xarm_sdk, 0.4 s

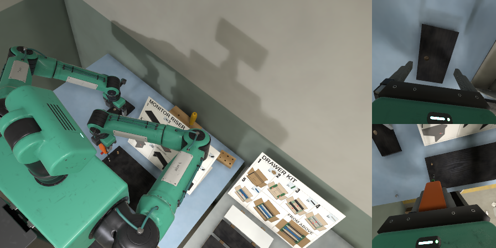R 303 160 205, 0 0 -100, -4 -100 0, 42. L 516 331 56, 0 -1 -100, 5 -100 1, 110. Base. Camera 14 -324 1378, 45 22 -86, 63 -77 14
right.set_servo_cartesian([302.6, 159.9, 204.5, 179.9, 0.2, -2.1])
right.set_gripper_position(324)
left.set_servo_cartesian([516.3, 330.8, 56.3, 179.5, 0.0, 3.0])
left.set_gripper_position(848)
base.move(0.0, 0.0, 0.0)

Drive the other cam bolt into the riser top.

right.set_servo_cartesian([303.0, 159.9, 208.6, 179.9, 0.0, -2.1])
right.set_gripper_position(247)
left.set_servo_cartesian([516.4, 331.0, 56.2, 179.6, 0.0, 3.0])
base.move(0.1, 0.0, 0.0)
